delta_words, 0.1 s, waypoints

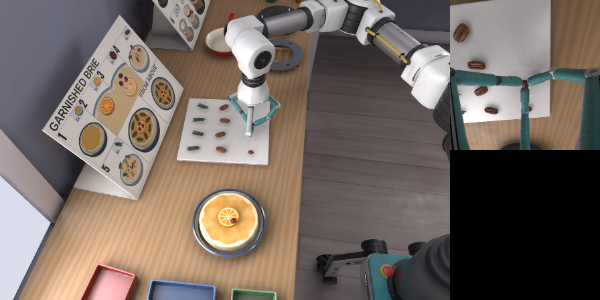R 43 827 659, 0 100 0, 75 0 -66, 10, tips 0 -11 166, 10 5 167, -10 6 167. Camera 841, -4 81 58, 100 5 0

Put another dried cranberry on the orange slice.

R left 30 up 40 near 110 tipaway 0 close 10t500502499i496498498m504498498
